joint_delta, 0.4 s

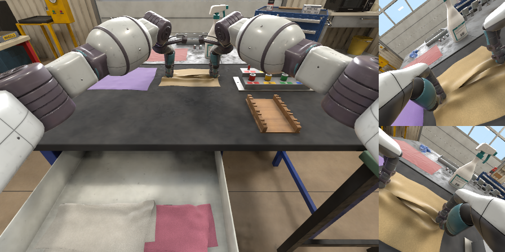R joints 123 20 -80 52 62 -63 36, 1072 -119 880, 1 1 -100, 100 -1 1, 0, tips 18 56 150, 34 63 155, 6 73 152. L joints 121 17 -74 50 57 -66 34, 1075 93 880, 1 0 -100, -100 1 -1, 0, tips 14 -56 149, 26 -60 153, 6 -69 153. Torso joints 277. Base. Head 0 40. Camera 262 0 1235, 77 0 -64, 0 -100 0

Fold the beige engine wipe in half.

R505498503501500492499500t507520491i495482491m500496499 L505498503500501492498500t510482492i503517492m501506497 B500500500 E499500
